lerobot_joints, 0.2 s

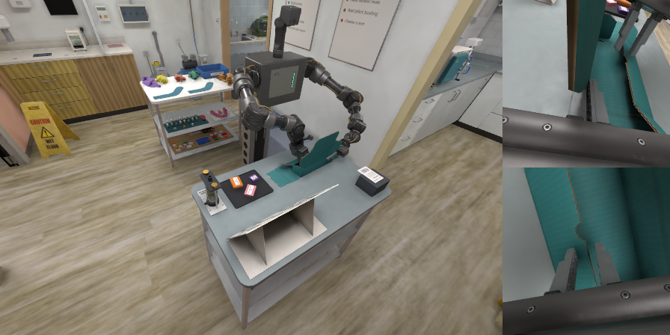R joints 85 27 -108 110 -50 -13 76, 478 -86 867, 11 35 -93, 99 0 11, 26. L joints 62 33 -86 80 -29 29 48, 557 54 880, 0 -91 -41, -100 -1 2, 2. Torso joints 759. Base. Camera 1120 -905 1659, -61 43 -66, 54 84 4
{"right_j1.pos": 85.2, "right_j2.pos": 27.0, "right_j3.pos": -108.2, "right_j4.pos": 110.0, "right_j5.pos": -50.4, "right_j6.pos": -13.3, "right_j7.pos": 76.4, "right_grip.pos": 24, "left_j1.pos": 61.7, "left_j2.pos": 33.3, "left_j3.pos": -85.8, "left_j4.pos": 79.9, "left_j5.pos": -29.1, "left_j6.pos": 28.7, "left_j7.pos": 47.5, "left_grip.pos": 2, "t1.pos": 759.2, "forward.pos": 0.0, "left.pos": 0.0, "turn_left.pos": 0.0}

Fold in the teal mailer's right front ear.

{"right_j1.pos": 84.4, "right_j2.pos": 26.7, "right_j3.pos": -108.6, "right_j4.pos": 109.2, "right_j5.pos": -49.9, "right_j6.pos": -14.1, "right_j7.pos": 75.6, "right_grip.pos": 23, "left_j1.pos": 61.9, "left_j2.pos": 32.8, "left_j3.pos": -86.1, "left_j4.pos": 79.1, "left_j5.pos": -29.5, "left_j6.pos": 29.7, "left_j7.pos": 47.4, "left_grip.pos": 0, "t1.pos": 758.5, "forward.pos": 0.1, "left.pos": 0.0, "turn_left.pos": 0.0}
